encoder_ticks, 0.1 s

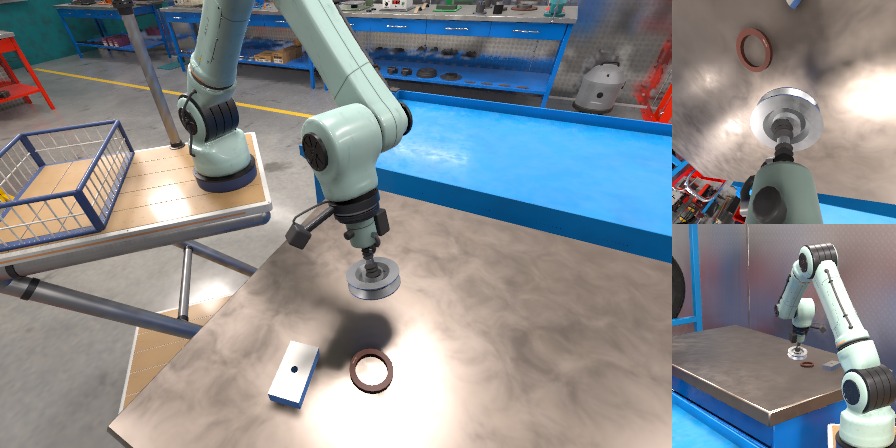R joints 55 33 -10 98 7 30 83, 483 -645 1092, 12 -32 -94, -47 81 -34, 0. Camera 355 -960 1469, 18 75 -64, 96 -28 -5
2671,2423,1931,3163,2125,2384,2989,0

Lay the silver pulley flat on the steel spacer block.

2728,2439,1929,3139,2133,2396,2978,0
